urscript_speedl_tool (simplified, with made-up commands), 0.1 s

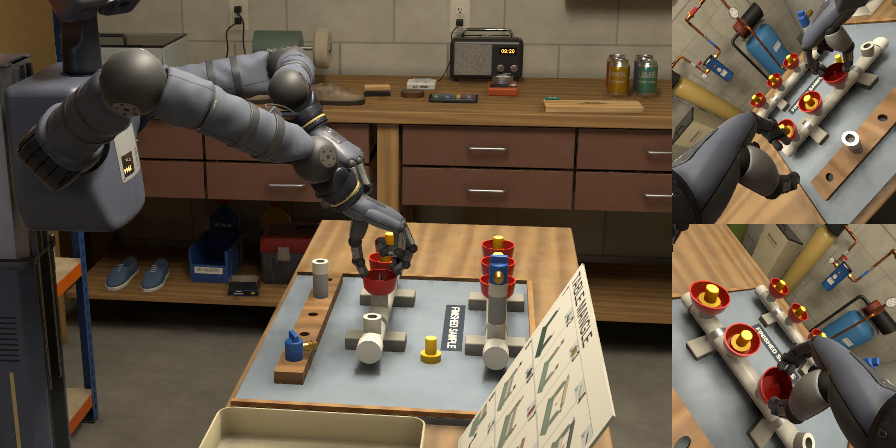R 66 613 1718, 3 100 0, 97 -3 26, 39, tips 14 19 124, 23 72 124, 6 73 124, -10 40 66, -22 39 60. L 0 563 1923, 0 100 0, -90 0 43, 39, tips 14 -20 124, 23 -74 125, 6 -74 125, -10 -40 66, -21 -39 59. Camera 1600, 0 30 95, 100 1 0

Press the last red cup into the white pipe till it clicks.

right: speedl(in_tool([0.002, 0.002, -0.086, 0.00, 0.00, 0.00]), a=5)
right: rq_move(179)
right: set_thumb([0.000, 0.000, 0.000])
right: set_index([0.000, 0.000, 0.000])
right: set_middle([0.000, 0.000, 0.000])
right: set_ring([0.000, 0.000, 0.000])
right: set_little([0.000, 0.000, 0.000])
left: speedl(in_tool([0.000, 0.000, 0.000, 0.00, 0.00, 0.00]), a=5)
left: rq_move(150)
left: set_thumb([0.000, 0.000, 0.000])
left: set_index([0.000, 0.000, 0.000])
left: set_middle([0.000, 0.000, 0.000])
left: set_ring([0.000, 0.000, 0.000])
left: set_little([0.000, 0.000, 0.000])
